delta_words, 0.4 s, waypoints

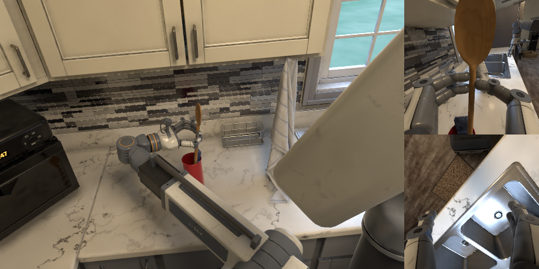R 639 698 694, 0 100 0, -76 0 66, 126, tips 0 -75 146, 12 74 147, -12 74 147. L -44 548 809, 89 8 45, 43 21 -88, 5, tips 0 12 127, 12 -10 129, -12 -10 130. Camera 870, -4 57 82, 100 7 0

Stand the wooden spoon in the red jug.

R right 0 L left 17 down 80 away 23 tipnear 9 tipright 5 close 5t500491495i500508496m500510494
